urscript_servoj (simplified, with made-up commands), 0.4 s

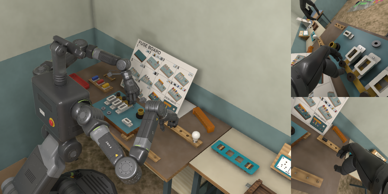R joints 143 105 -114 130 78 -80 27, 359 -415 172, 0 0 -100, 100 0 0, 31, tips 15 24 124, 23 69 125, 6 70 125, -10 40 66, -22 39 60. L joints 98 23 -97 94 115 -54 -41, 432 -39 79, 0 1 -100, 22 97 1, 31, tips 15 -24 124, 24 -70 125, 7 -70 125, -10 -40 65, -22 -39 59. Torso joints 224. Base. Camera -507 -1193 1272, 53 58 -62, 74 -67 1
right: servoj([2.4996, 1.8311, -1.9965, 2.2681, 1.3661, -1.4034, 0.4675])
right: rq_move(173)
right: set_thumb([0.015, 0.024, 0.124])
right: set_index([0.023, 0.069, 0.125])
right: set_middle([0.006, 0.070, 0.125])
right: set_ring([-0.010, 0.040, 0.066])
right: set_little([-0.022, 0.039, 0.060])
left: servoj([1.7153, 0.4101, -1.6943, 1.6438, 2.0027, -0.9413, -0.7214])
left: rq_move(173)
left: set_thumb([0.015, -0.024, 0.124])
left: set_index([0.024, -0.070, 0.125])
left: set_middle([0.007, -0.070, 0.125])
left: set_ring([-0.010, -0.040, 0.065])
left: set_little([-0.022, -0.039, 0.059])
set_torso([0.224])
set_base([0.000, 0.000, 0.0000])

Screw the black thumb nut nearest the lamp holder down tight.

right: servoj([2.5010, 1.8312, -1.9941, 2.2682, 1.3674, -1.4057, 0.4674])
right: set_middle([0.006, 0.071, 0.125])
right: set_little([-0.021, 0.039, 0.060])
left: servoj([1.9289, 0.4383, -1.9465, 1.8899, 1.5599, -0.6117, 0.2467])
left: set_index([0.024, -0.070, 0.126])
left: set_ring([-0.010, -0.040, 0.066])
left: set_little([-0.021, -0.039, 0.060])
set_base([0.000, 0.000, 0.0001])
